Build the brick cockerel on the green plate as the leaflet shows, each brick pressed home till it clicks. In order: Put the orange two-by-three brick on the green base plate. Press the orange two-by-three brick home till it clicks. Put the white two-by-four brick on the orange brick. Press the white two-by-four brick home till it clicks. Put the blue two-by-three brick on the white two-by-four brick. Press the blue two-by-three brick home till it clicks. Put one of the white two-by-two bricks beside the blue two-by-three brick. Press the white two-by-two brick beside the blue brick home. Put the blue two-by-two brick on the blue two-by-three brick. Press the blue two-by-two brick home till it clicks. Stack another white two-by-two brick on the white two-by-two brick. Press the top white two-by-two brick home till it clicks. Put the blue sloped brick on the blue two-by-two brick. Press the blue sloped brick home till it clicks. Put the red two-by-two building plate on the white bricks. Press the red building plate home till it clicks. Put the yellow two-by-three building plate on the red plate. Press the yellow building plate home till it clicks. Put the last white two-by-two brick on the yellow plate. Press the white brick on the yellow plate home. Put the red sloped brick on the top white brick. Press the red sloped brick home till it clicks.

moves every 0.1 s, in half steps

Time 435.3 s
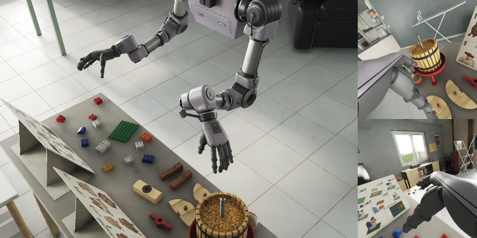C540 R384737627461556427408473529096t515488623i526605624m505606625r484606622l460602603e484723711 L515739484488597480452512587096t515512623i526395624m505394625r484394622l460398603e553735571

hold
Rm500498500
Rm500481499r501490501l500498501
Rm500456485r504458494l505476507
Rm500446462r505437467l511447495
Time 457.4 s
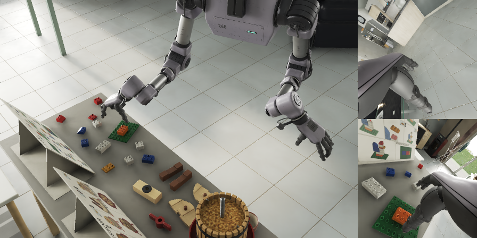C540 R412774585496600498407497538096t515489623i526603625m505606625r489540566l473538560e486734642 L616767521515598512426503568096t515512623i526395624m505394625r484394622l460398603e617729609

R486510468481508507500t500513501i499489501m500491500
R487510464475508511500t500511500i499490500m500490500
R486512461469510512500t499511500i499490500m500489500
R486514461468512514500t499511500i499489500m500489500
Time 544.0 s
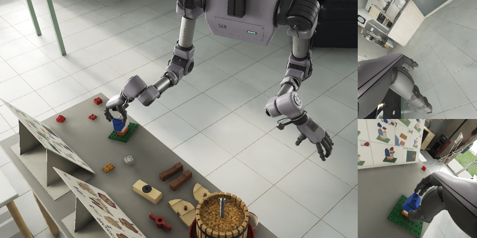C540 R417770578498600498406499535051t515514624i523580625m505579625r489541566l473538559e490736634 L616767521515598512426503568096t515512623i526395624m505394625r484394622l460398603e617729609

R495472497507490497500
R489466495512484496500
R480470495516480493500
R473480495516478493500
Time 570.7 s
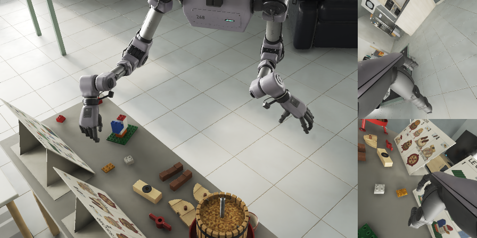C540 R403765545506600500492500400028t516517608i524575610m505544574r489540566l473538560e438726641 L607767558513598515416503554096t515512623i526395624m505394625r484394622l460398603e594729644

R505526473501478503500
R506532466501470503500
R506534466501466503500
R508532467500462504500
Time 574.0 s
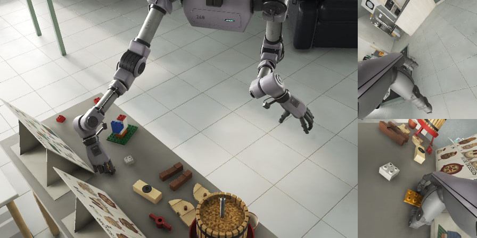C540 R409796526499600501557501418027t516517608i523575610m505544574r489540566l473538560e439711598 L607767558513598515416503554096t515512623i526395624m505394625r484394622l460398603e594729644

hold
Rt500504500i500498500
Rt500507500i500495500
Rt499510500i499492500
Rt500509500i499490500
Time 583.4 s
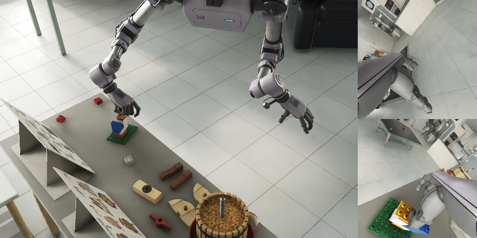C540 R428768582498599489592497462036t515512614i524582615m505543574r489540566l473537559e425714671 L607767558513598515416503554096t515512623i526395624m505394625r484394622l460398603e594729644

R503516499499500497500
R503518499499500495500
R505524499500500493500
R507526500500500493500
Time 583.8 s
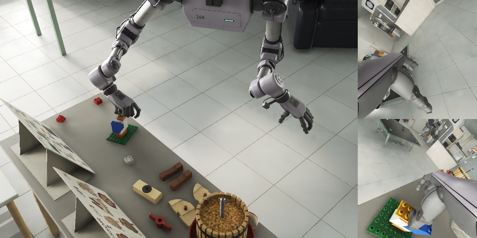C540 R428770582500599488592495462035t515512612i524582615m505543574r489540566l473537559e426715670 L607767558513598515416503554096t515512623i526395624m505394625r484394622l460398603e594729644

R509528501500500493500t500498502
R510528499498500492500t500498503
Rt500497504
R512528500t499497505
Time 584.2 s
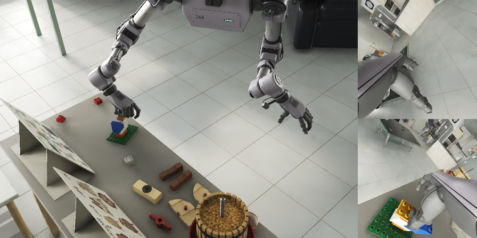C540 R428771581500599488592495462035t516513610i524582615m505543574r489540566l473537559e427715670 L606768558513598515416503554096t515512623i526395624m505394625r484394622l460398603e594729644

Rt499497505
Rt499497506
Rt498496506
Rt498497506
R509526501t499501502i500498498
R506516501499500495500
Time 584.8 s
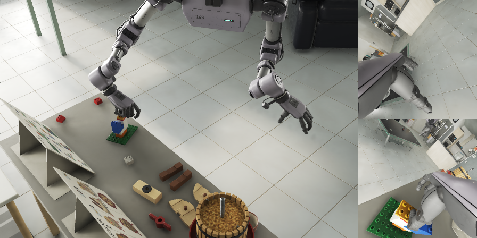C540 R428771581500599488592496462034t516513611i524580614m505543574r489540566l473537559e427715670 L606768558513598515416503554096t515512623i526395624m505394625r484394622l460398603e594729644

R506502501499500497500
R505486503498500499500t499499503
R501472503499500502500
R496464502t500501500
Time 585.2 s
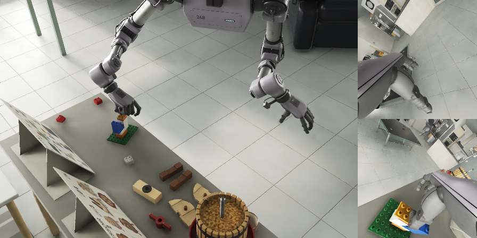C540 R429767582498599489592498462034t515512613i524580613m505543574r489540566l473537559e424713672 L607767558513598515416503554096t515512623i526395624m505394625r484394622l460398603e594729644

R497466501t500501499
R500466500t501501498
R502464501
R500478500
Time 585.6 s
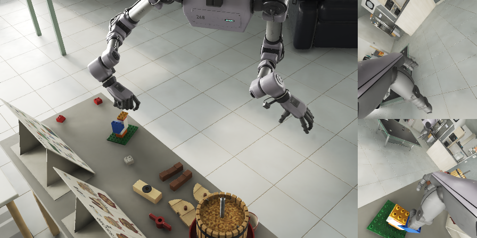C540 R429759582498599488592497462033t516513611i524580613m505543574r489540566l473537559e418706673 L607767558513598515416503554096t515512623i526395624m505394625r484394622l460398603e594729644

R500492500
hold
hold
hold
Rt500498503i500503504m500500504
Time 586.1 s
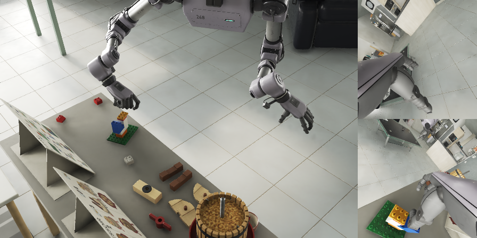C540 R429759582498599488592497462033t516513611i524580613m505543574r489540566l473537559e417705673 L607767558513598515416503554096t515512623i526395624m505394625r484394622l460398603e594729644

Rt499491509i501512510m500504521
Rt499482512i502525509m500525542
Rt500480508i502522505m500548543
Rt500485502m500556526
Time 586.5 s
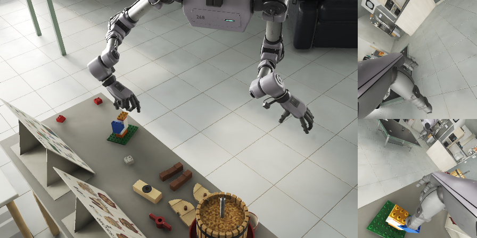C540 R429759582498599488592497462075t515496624i526604624m505567618r489540566l473537559e417705673 L607767558513598515416503554096t515512623i526395624m505394625r484394622l460398603e594729644

Ri500501501
Rm500518500
hold
Rt500499500
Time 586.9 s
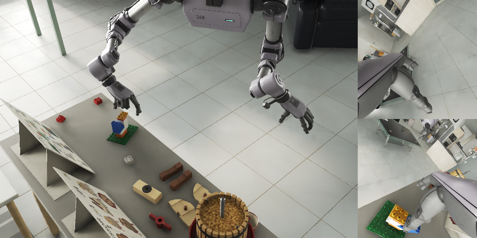C540 R429759582498599488592497462096t515489623i526605624m505606625r489540566l473537559e417705673 L607767558513598515416503554096t515512623i526395624m505394625r484394622l460398603e594729644

hold
hold
R500502484503504499500t500506501i500499500m500498500
R498504464504508498500t500509501i500495501m500495500
R500504439507516497500t500511501i499493501m500492500
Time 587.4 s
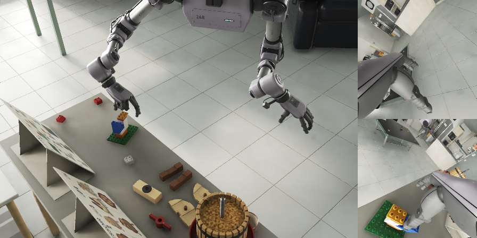C540 R428760579499599490591497459095t515494624i526603625m505604625r489540566l473537559e420710670 L607767558513598515416503554096t515512623i526395624m505394625r484394622l460398603e594729644

R500506423509522496500t500510500i499491500m500490500
R501506414512526496500t500510500i499490500m500489500
R501506414513528494500t500511500i499490500m500489500
R500508416513530494500i499490500m500489500
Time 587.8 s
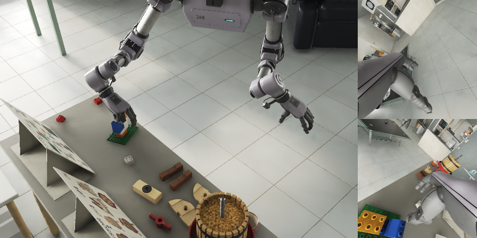C540 R429761562502600498582497443068t515507624i524590625m505590625r489540566l473537559e433724649 L607767558513598515416503554096t515512623i526395624m505394625r484394622l460398603e594729644

R499514417513532494500t500507500i499490500m500490500
R498520422511532493500t500505500i500496500m500495500
R500526423512532491500i500495500m500495500
R499540429511530490500t500499500i500499500m500499500
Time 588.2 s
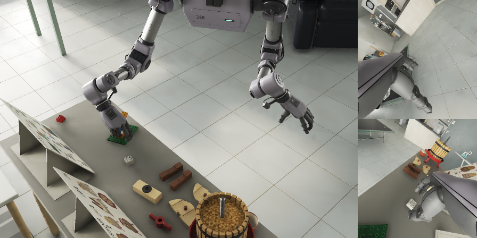C540 R429765546509599507567499426052t515514624i524581626m505581625r489540566l473537559e442727629 L607767558513598515416503554096t515512623i526395624m505394625r484394622l460398603e594729644

R499550436508528491500t500504500i500497500m500497500r500500499l500500499
R496558456507526492500t500501500r500500501l500500501
R498558473505520496500r500500501
R496546488504514498500t500506499i500496499m500496499r500500498l500500499
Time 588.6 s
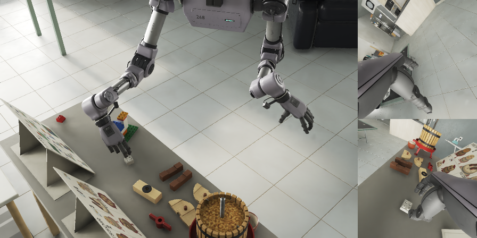C540 R429776535517598511553500415048t515515624i523579626m505578625r489540566l473537560e447726618 L607767558513598515416503554096t515512623i526395624m505394625r484394622l460398603e594729644

R498530496501508498500t500501500i500499500m500499500r500500499l500501500
R498516499t500499500m500501500
R500510500499502502500r500500501l500500501
hold
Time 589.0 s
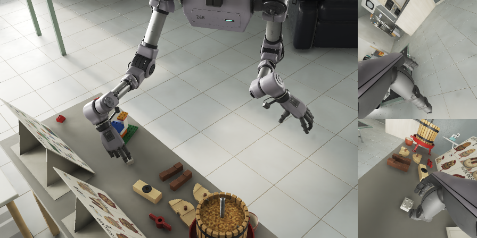C540 R429781535518598511549500413047t515516624i523578625m505578625r489540565l473538560e447726617 L607767558513598515416503554096t515512623i526395624m505394625r484394622l460398603e594729644

hold
hold
R504514505
R509528508
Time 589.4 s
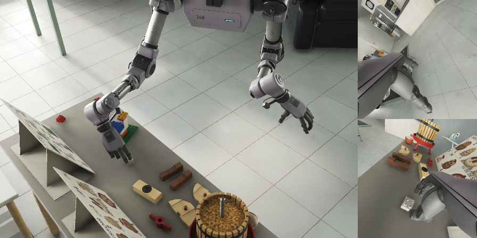C540 R429783535518598510549500413047t515516624i523578625m505578625r489540566l473538560e448726618 L607767558513598515416503554096t515512623i526395624m505394625r484394622l460398603e594729644

R515538509
R514538508
R509532505
R503522502500502500500
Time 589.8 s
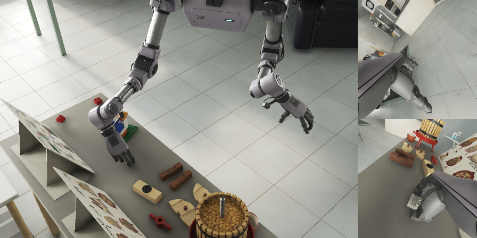C540 R432790537518598510549500413047t515516624i523578625m505578625r489540566l473538560e450727618 L607767558513598515416503554096t515512623i526395624m505394625r484394622l460398603e594729644

R500512500
hold
hold
Rt500502500i500498500m500499500
Rt500506500i499495500m500495500
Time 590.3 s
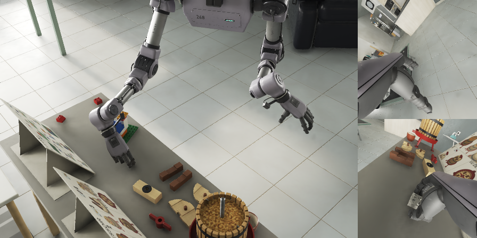C540 R432791537518598510548500413046t515517624i523577625m505577625r489540566l473538560e450727618 L607767558513598515416503554096t515512623i526395624m505394625r484394622l460398603e594729644

Rt500509500i499492500m500492500
Rt500510500i499490500m500490500
Rt500505500i499494500m500495500
Rt500499500i500495500m500495500
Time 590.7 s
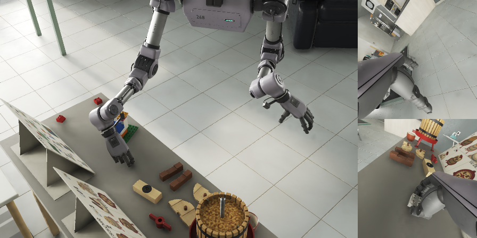C540 R432791537518598510548500413030t515523625i522568626m505568625r489540566l473538560e450727618 L607767558513598515416503554096t515512623i526395624m505394625r484394622l460398603e594729644

Rt501507498i500496499m500497499l500500499
Rt502522494i499490497m500491497r500500498l500500498
R500496500t504535487i499484495m500486494r500500497l500500497
R500480500500498500500i499483494r500500497
R499460502500496500500i499482494m500484493r500500497l500500498
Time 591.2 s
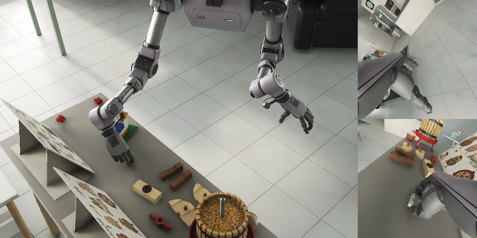C540 R432789537518598510549500413026t515527624i522567625m505567625r489540563l473538557e450727619 L607767558513598515416503554096t515512623i526395624m505394625r484394622l460398603e594729644

R497434505500488500500t504530489i499483495m500485494r500500497l500500498
R495416511500482500500t503528490i499484495m500486495r500500497l500500498
R493406526500474500500t503526492i499486496m500488496r500501497l500500498
R490406548501468498500t503523493i499487496m500489496r500501497l500501498
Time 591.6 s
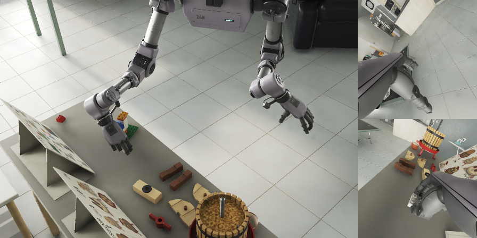C540 R431773539516598512559500419026t514526624i522567625m505567625r489540559l473538555e446727621 L607767558513598515416503554096t515512623i526395624m505394625r484394622l460398603e594729644

R484424570501464498500t503521494i499488497m500490496l500501498
R479444588501464498500t502519495i499489497r500501498l500501498
R477468600501462498500t502518495m500491497l500501498
R476488605501462498500i499490497r500501499
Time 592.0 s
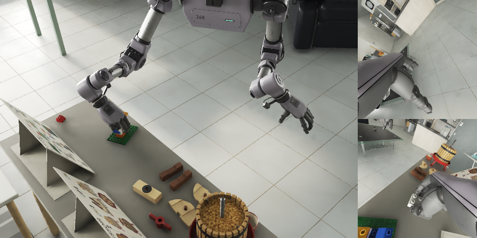C540 R427760557512598515578500438026t515526624i522567626m505567625r488542556l473539552e435724634 L607767558513598515416503554096t515512623i526395624m505394625r484394622l460398603e594729644

R475498607502466497500t502520494i499489497r500501499l500501499
R475502607502470497500t502522494m500490497
R478508594501474498500t503523493i499488496m500490496
R483512578501480498500
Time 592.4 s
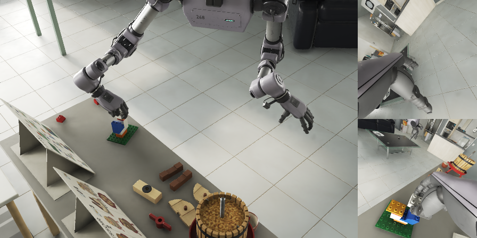C540 R422760578509598518590500457026t514526624i522567625m505567625r488543556l472540551e424717651 L607767558513598515416503554096t515512623i526395624m505394625r484394622l460398603e594729644

R490516548501490498500i499488497
R494518522i499488497
R498516508t503524492i499487496m500489496
R501510503
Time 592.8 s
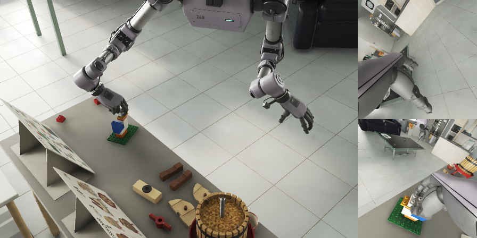C540 R420763585509598519592499461026t515526624i522567625m505567625r488543556l472540551e422715657 L607767558513598515416503554096t515512623i526395624m505394625r484394622l460398603e594729644

hold
R500502500t502523493
hold
hold
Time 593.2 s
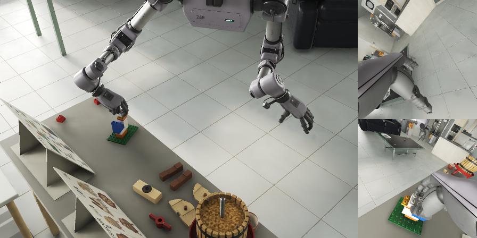C540 R420764585509598519592500461026t514526624i522567625m505567625r488543556l472540551e422715657 L607767558513598515416503554096t515512623i526395624m505394625r484394622l460398603e594729644

hold
R502502501499500502500t503522493i499488497m500490496
R503504502
R503504502499500502500
R502502501499500502500
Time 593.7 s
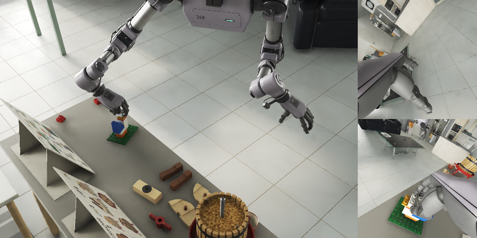C540 R421765585508598518592500461026t515526624i522567626m505567625r488543556l472540551e422715658 L607767558513598515416503554096t515512623i526395624m505394625r484394622l460398603e594729644

R500502500499500502500
hold
hold
Rt502521494i499488497
hold
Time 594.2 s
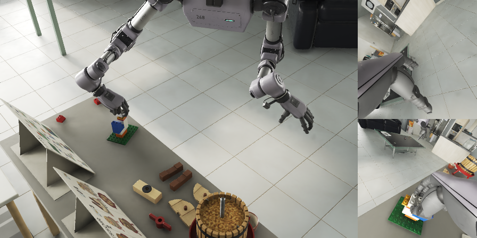C540 R421765585507598518592501461026t515526624i522567626m505567625r488543556l472540551e423715658 L607767558513598515416503554096t515512623i526395624m505394625r484394622l460398603e594729644

hold
hold
R501500498503502499500t502520494i499489497m500491497
hold
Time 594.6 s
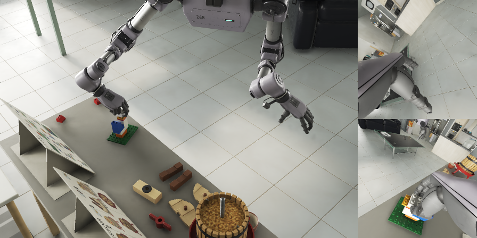C540 R421765585507598519592501460026t515526624i522567626m505567625r488543556l472540551e423716657 L607767558513598515416503554096t515512623i526395624m505394625r484394622l460398603e594729644

hold
R500502500
hold
R501502498
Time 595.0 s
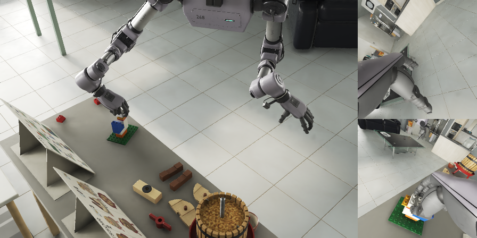C540 R421765585507598519592501460026t514526624i522567626m505567625r488543556l472540551e423716657 L607767558513598515416503554096t515512623i526395624m505394625r484394622l460398603e594729644

R501502498
R503504499
R502504501
R502504501
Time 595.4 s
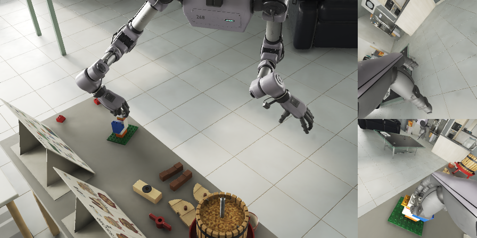C540 R421766585507598519592501460026t514526624i522567626m505567625r488543556l472540551e424716657 L607767558513598515416503554096t515512623i526395624m505394625r484394622l460398603e594729644

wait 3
Rt503521494
R500498500t502516496i499491498m500493498
Rt501505499i500497499m500497499
Rt500499500i500501500m500500499
Rm500501500
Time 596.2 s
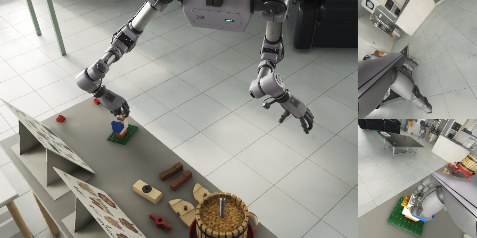C540 R421766585507598519592501460029t515524624i522568626m505568625r488543556l472540551e424716657 L607767558513598515416503554096t515512623i526395624m505394625r484394622l460398603e594729644

Ri500501500m500501500
Rt500500499i500501500m500501500
Rt500497500i500503500m500503500
Rt500493500i501507500m500506500r500499503l500499502
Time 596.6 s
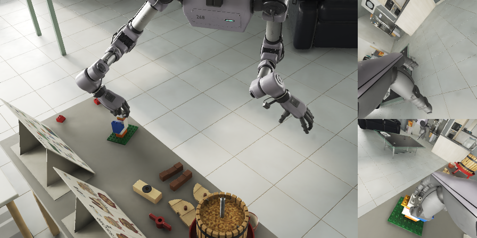C540 R421766585507598519592501460032t515523624i522570626m505570625r488543556l472540551e424716657 L607767558513598515416503554096t515512623i526395624m505394625r484394622l460398603e594729644

Rt500491500i501509499m500509500r500499505l500498505
Ri501508499r500499505l501498505
Rm500504500r500499506l500499505
Ri500502500m500502500r500499505l500500504
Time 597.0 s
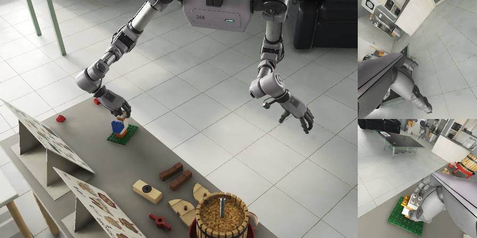C540 R421766585507598519592501460050t514514624i523580625m505579625r489541563l473538557e424716657 L607767558513598515416503554096t515512623i526395624m505394625r484394622l460398603e594729644

Rr500499504
hold
R500498500
R500486500495500501500
R502474501488500504500
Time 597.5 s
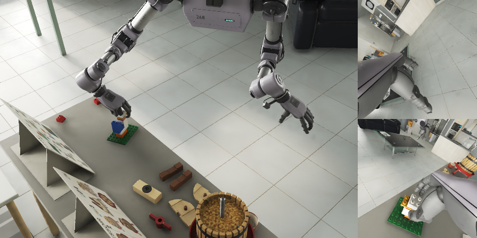C540 R421764585507598518592501460051t514514624i523580625m505580625r489540566l473538559e423715658 L607767558513598515416503554096t515512623i526395624m505394625r484394622l460398603e594729644

R509470501482498506500
R520476498475498506500
R529486494473498507500
R529494494475498506500
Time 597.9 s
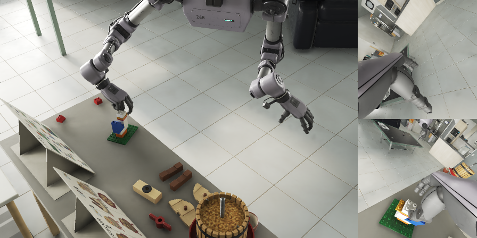C540 R424760584502600502592499461051t514514624i523580625m505580625r489540566l473538559e418708668 L607767558513598515416503554096t515512623i526395624m505394625r484394622l460398603e594729644

R523504493482498503500
R517510491487500502500
R510514495493500500500
R505514499
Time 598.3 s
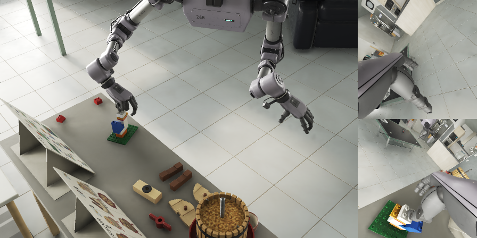C540 R428761582500600492592497462051t514514624i523580625m505580625r489540566l473538559e420709671 L607767558513598515416503554096t515512623i526395624m505394625r484394622l460398603e594729644

R503516499499500497500
R503516499499500495500t501500501
R504520500
R506524501500500493500
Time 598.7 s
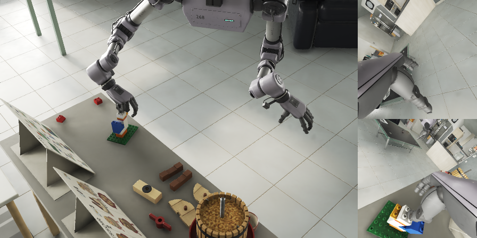C540 R429762582501600491592496462051t515513624i523580625m505580625r489540566l473538559e421710671 L607767558513598515416503554096t515512623i526395624m505394625r484394622l460398603e594729644

R508526502t500501501
R508530502498500492500
hold
R505530503t500503501
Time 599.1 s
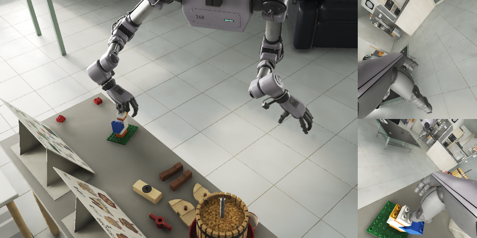C540 R429762581501600491592496462052t515512624i523580625m505580625r489540566l473538559e422711671 L606768558513598515416503554096t515512623i526395624m505394625r484394622l460398603e594728644

hold
Rt500503501
Rt500503501
Rt500503501
R505528503i500499500m500498500
R503520502498500492500t500503500m500499500
R501508503499500497500t500509499i500496500m500496499r500500499l500500499
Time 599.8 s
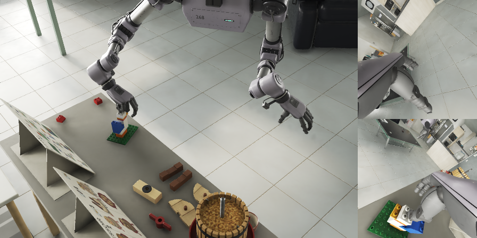C540 R428762582500600492592497461050t515514624i523579625m505579625r489540566l473538559e421710671 L607767558513598515416503554096t515512623i526395624m505394625r484394622l460398603e594729644

R501494503t501517498i499492499m500492498r500500497l500500497
R499478502498500499500t502518497i499491499m500491498
R487468499t500495501i500502501m500503501r500500502l500500502
R475474499501504498500
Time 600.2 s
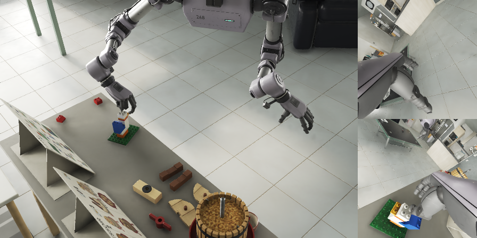C540 R427758582499600492592497461036t516523624i523574625m505574625r489540565l473538558e417706672 L607767558513598515416503554096t515512623i526395624m505394625r484394622l460398603e594729644

R446488500501516498500
R420502501501526498500
R404510500500534500500
R403514498500536500500
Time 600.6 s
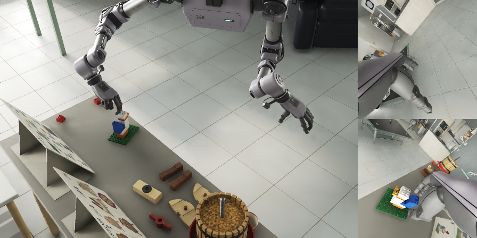C540 R410758582499600493583497444046t515516625i523577626m505578625r489540566l473538560e409695673 L607767558513598515416503554096t515512623i526395624m505394625r484394622l460398603e594729644

R409516499503538499500
R415516502503538499500
R421514506502538501500
R421514511502540501500
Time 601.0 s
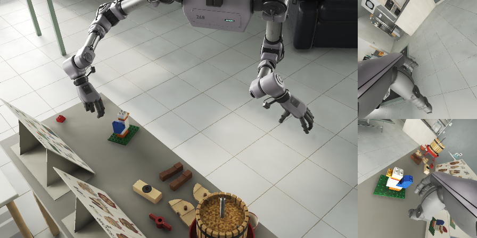C540 R392761583498600495564498423046t515516625i523577626m505578625r489540566l473538560e406690673 L607767558513598515416503554096t515512623i526395624m505394625r484394622l460398603e594729644

R426514514502540501500
R430516516502538501500
R429516520501538498500
R430514523501538498500
